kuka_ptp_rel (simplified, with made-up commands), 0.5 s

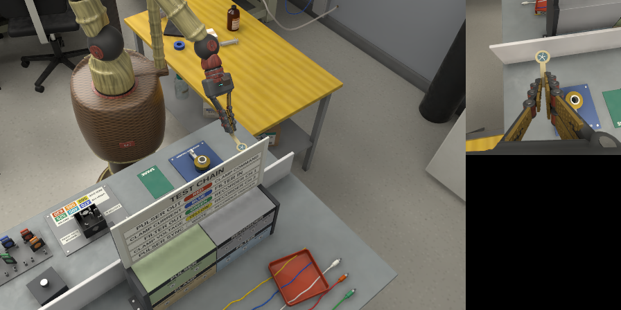R joints -53 -18 49 105 -64 25 -87, 438 363 195, 59 15 -79, 26 -97 1, 5. Torso joints 227. Base. Camera 1376 62 1261, -60 20 -78, 27 96 4

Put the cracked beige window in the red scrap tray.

PTP_REL {A1 0.03, A2 -0.49, A3 0.05, A4 0.36, A5 -0.10, A6 -0.05, A7 0.10}
GRIP(0.0)
SET_base({forward 40.4, left 67.3, turn_left -2.76})
